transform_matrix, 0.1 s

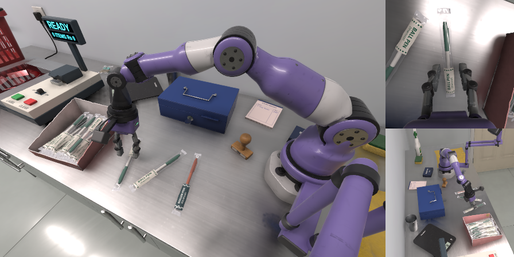R 381 253 32, -6 24 -97, 82 57 8, 34. Camera 55 340 409, 47 -52 -71, -74 -67 0
matrix: -0.571 0.818 -0.063 0.381 0.788 0.568 0.235 0.253 0.228 0.085 -0.970 0.032; gripper: 0.034

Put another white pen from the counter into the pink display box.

matrix: -0.580 0.808 -0.101 0.380 0.772 0.585 0.247 0.253 0.259 0.065 -0.964 0.019
